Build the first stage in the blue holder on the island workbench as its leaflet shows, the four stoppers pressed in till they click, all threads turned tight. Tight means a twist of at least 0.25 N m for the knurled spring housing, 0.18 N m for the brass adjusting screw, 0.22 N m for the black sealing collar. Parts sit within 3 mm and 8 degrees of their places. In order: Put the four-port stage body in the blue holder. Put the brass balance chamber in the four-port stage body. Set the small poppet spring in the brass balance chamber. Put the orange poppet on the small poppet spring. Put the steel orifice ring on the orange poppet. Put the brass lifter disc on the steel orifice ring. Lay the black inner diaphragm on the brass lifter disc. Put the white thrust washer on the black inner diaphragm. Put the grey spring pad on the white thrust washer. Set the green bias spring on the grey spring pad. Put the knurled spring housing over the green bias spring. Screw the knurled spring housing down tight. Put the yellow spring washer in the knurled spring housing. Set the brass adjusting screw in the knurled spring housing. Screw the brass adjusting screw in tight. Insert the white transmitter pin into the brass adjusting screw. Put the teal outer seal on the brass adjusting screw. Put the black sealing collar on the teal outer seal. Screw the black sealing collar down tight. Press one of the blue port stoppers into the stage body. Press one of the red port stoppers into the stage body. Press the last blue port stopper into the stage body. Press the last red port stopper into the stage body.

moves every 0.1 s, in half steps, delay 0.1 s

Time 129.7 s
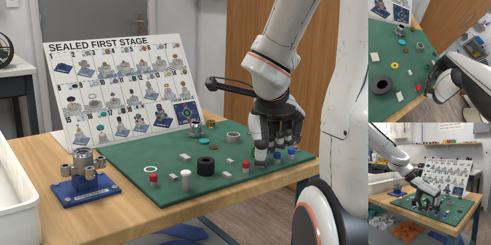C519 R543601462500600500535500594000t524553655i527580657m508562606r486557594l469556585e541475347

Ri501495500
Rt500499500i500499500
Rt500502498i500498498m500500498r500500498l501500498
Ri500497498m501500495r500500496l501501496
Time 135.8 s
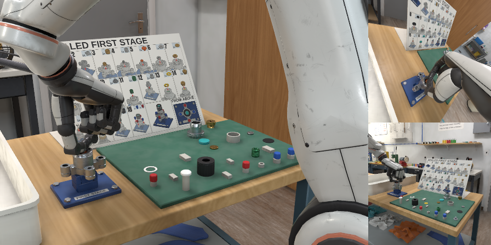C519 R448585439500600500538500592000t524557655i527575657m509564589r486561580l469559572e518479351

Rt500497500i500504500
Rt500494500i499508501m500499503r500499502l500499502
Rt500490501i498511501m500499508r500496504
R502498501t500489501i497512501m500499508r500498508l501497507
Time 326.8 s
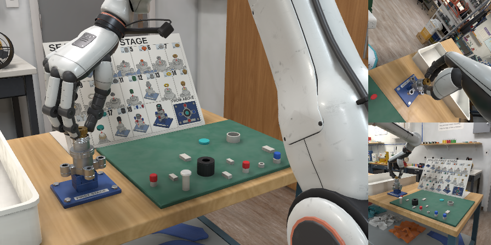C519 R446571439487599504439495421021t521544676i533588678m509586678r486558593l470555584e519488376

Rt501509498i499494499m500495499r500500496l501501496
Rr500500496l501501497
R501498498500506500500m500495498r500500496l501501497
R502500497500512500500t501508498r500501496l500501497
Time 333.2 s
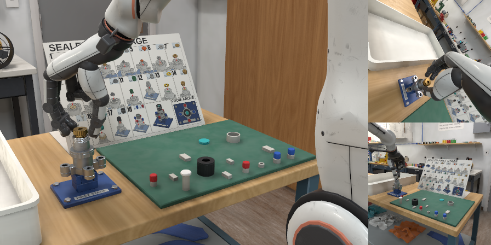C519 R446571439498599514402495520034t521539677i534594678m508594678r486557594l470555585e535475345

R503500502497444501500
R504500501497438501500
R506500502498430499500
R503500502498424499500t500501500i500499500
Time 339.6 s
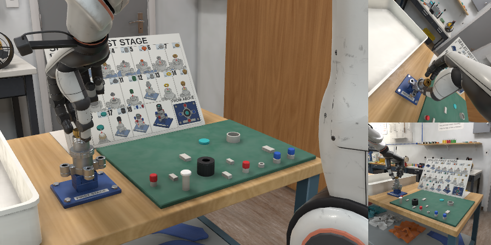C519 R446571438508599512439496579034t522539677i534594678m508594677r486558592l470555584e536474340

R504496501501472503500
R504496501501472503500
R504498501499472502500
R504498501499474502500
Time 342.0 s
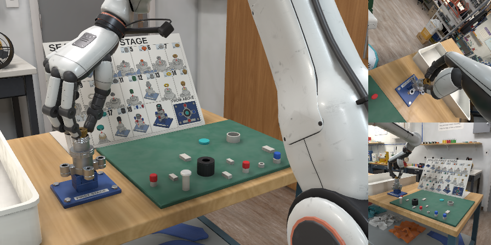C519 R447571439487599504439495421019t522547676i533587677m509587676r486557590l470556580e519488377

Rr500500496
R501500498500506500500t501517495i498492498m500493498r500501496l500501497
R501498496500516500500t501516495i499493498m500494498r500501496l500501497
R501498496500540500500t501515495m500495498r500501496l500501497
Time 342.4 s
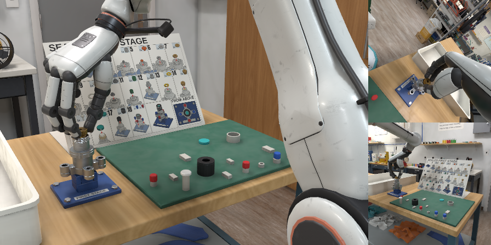C519 R447571439487599504437495423018t522547676i534587677m508587677r486558585l470557577e519487376

R501500496500566500500t501514496i499494498r500501496l500501497
R501500496502578501500t501513496m500496498
R499498494502580504500r499502498l500501498
R499498494502578504500i499495499l500501499
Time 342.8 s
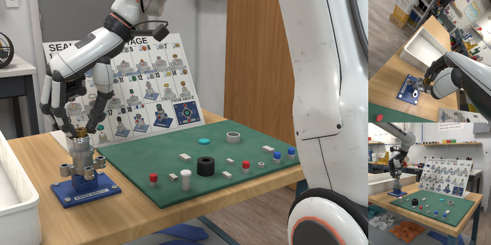C519 R446571439491599508408495461019t521546676i534587677m508587676r486559581l469558573e526481365

R501498496503574502500t502515496r499502499
R499498497503566502500
R499498497503558502500
R498498499504552501500
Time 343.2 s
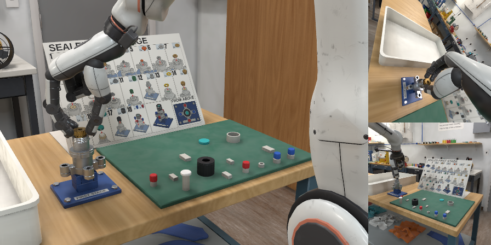C519 R447571439496599512401495512019t520547676i534587678m509587676r485560580l469559572e533476350

R498500499503546499500
R498498499503538499500t503513496r500501499
R498498499503536499500
R498498499502532501500t503512497
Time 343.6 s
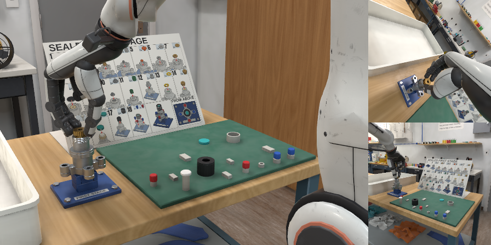C519 R446571438501599512410496544019t521547676i534587678m509587676r486561580l469559572e536474342

R500498500502530501500
R500498500503528499500
R498498499503528499500m500496499
R497498501503528499500
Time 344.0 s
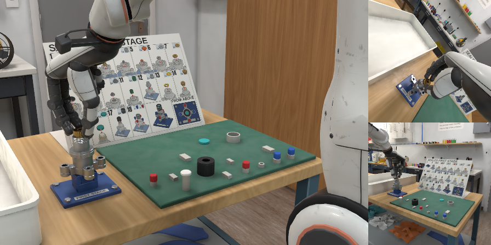C519 R446571438504599512424495565019t521547676i534587678m509587677r486561579l469559572e537474339

R497498501500528500500
R500500500500530500500
R499500502501536498500t503511497
R497500501501542498500i499496499m500497499
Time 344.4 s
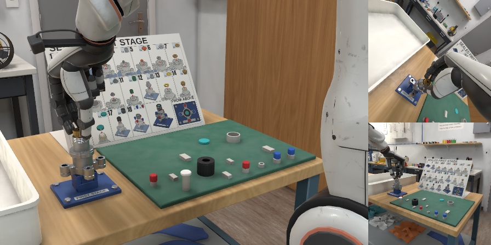C519 R446571438506599511438495578019t521547676i534587678m509587677r486561579l469559572e537474339

R497500501501548498500
R499500502501562498500
R498498503501574498500
R497500505501580498500
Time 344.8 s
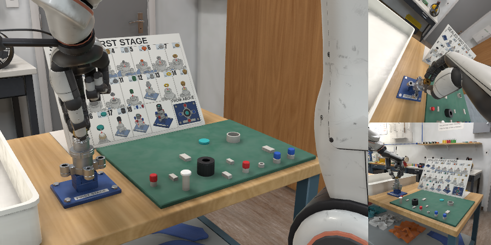C519 R446571438510599507476495597019t521547676i534587678m509587677r486561579l469559572e532475342

R498500506501584498500
R499498504499584497500
R501498506499584497500t502510497
R501500506499586497500
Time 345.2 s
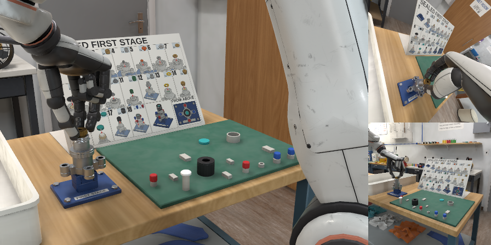C519 R446571438512599500537495593019t521547676i534587678m509587677r486561579l469559572e517479350

R503500507498586496500
R503498507498586496500t502511497i499494498m500496498
R504498505498580499500t502510498i499495499m500496499
R503500502498550499500t501504499i500498499m500498499
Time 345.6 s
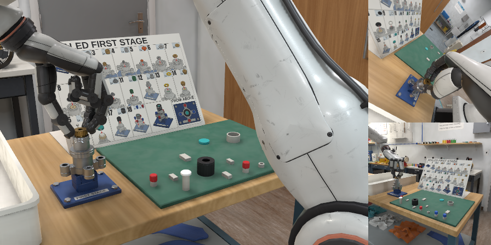C519 R445571439510599492588495547019t521546676i534587678m509587677r486561579l469559572e497492365

R503498502498510499500t500499500i500501500m500501500
R503498499498468499500i500502500
R504498498498436499500t501499500i500502500m500502500
R502498497500420500500t500498500i500503500m500503500
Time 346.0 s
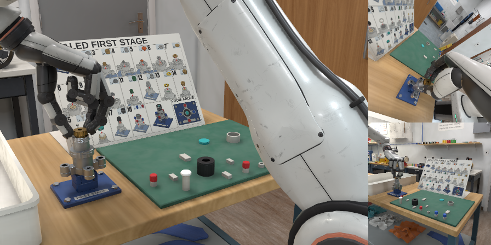C519 R445571439512599492583494555023t521544676i534588678m509588677r486561579l469559572e497492365

R502496497502416501500t500496500i500504500m500504500
R503496495503416502500
R503496495503416502500i500503500r500500501l500500501
R503496495501416503500t500499500r500499502l500499502
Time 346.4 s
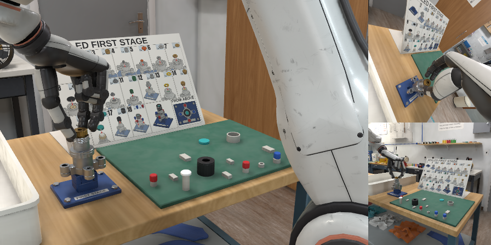C519 R446571439515599500535495593031t521540676i534592678m509592677r486561579l469559572e511481354

R505496496501416503500t500499500m500501501r500497508l501497507
R508496496502418504500r500498505l501498505
R508496496502422504500t500499500r500498509l501498507
R505496496501430503500m500501500r500499507l501499506
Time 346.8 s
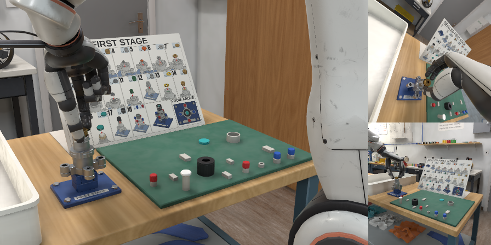C519 R446571439513599508474496596033t521540676i534594678m509594678r486559586l469557578e528475344

R506496499499444504500r500499506
R504496501499454504500
R504496501502462504500r500500501l500500501
R504498501501468503500
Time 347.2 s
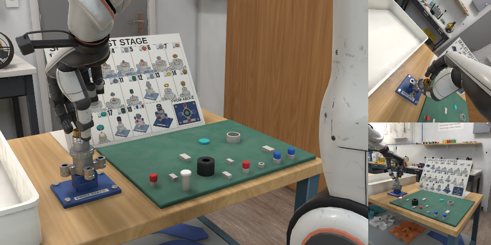C519 R446571438508599512437496578033t521539676i534594678m509594678r486557593l470556584e536474340

R506496502501472503500
R506496502499472502500
R504498501499474502500
R503500499499474502500
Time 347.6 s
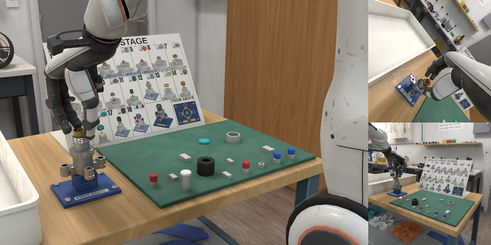C519 R446571438504599513422495562033t521539676i534594678m509594678r486557593l469556584e537474339

R504498501499472502500
R504498501499470502500
R503498502500468500500
R503500502500464500500
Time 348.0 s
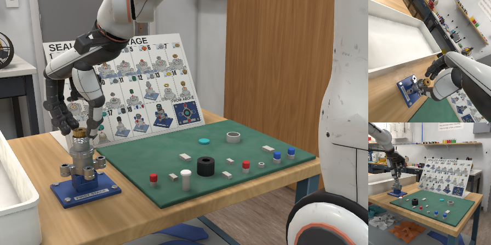C519 R446571438501599514410495544033t521539676i534594678m509594678r486557593l469556584e537474341

R503500499499460502500
R503498499497456501500
R504498501497448501500
R505500503497442501500
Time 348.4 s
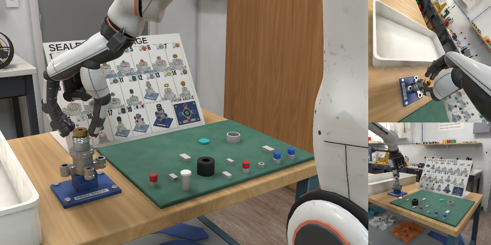C519 R446571438497599514401495513033t521539676i534594678m509594678r486557593l469556584e534475346

R503500502497436501500
R504500501498428499500
R505500503498424499500t500501500i500499500m500498500
R505500503497420498500t500504500i500496500m500495500
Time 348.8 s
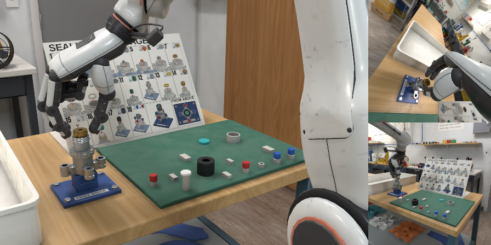C519 R446570439489599511410495456033t521539676i534594678m509594678r486557593l469556584e527480363

R505502503495422497500
R503502502495440497500t500504500i500496500m500495500
R502502501495466497500t500503500i500496500
R503500499498486496500t500500499i499500500m500499500l501500500
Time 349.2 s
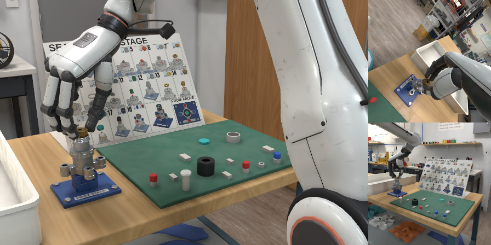C519 R446571439486599505436494423024t521543676i534589678m509588678r486557593l469556584e521486374

Rt501508498i499497499m500496498r500500498l501500498
Rt501516496i499493498m500493497r500500496l501501496
Rt501516496m500493497r500500496
R502498497t501515496i499493498r500500496l501501496
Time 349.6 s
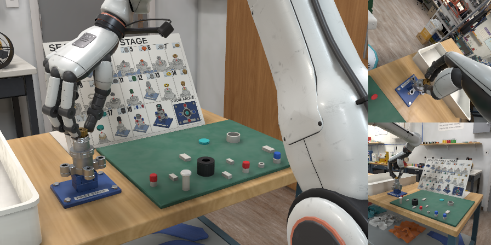C519 R446571439487599503439495421019t522546676i533587677m509586677r486557591l470556581e519488377

R502498497500506500500t501515496i499492498m500492498r500500496l501501497
R501500496500516500500r500501496l501501497
R501500496500540500500t502516495m499492497r500501496l500501497
R501500496500566500500
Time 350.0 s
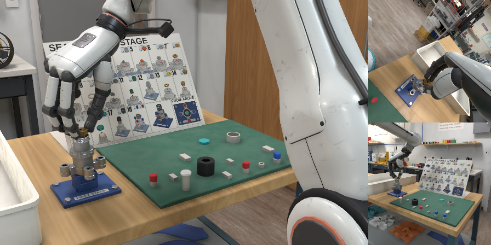C519 R446571439488599504432495427019t521546676i534586677m509586678r486558586l470558577e520487375

R502500494502578501500t502513497i499496499m500495498r500501496l500501497
R501498496502580501500t502512497r499501496l500501497
R501498496503578502500t502511498m500496499l500501497
R501500496503572502500t502510498i499497499r499502498
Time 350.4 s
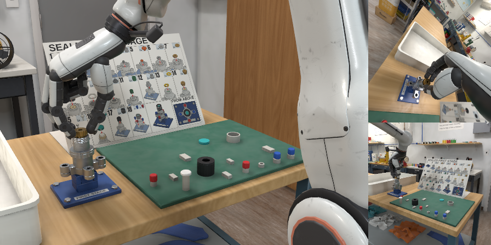C519 R446571439493599509403496475019t521546676i534586678m509586677r486559581l469559574e528479361

R499500494503566502500t502509498m500497499
R499500497503560502500t502507498i499498499m500497499r500502499
R499500497503552502500t502506498i500499499m500498499
R499500497502546501500t501505499
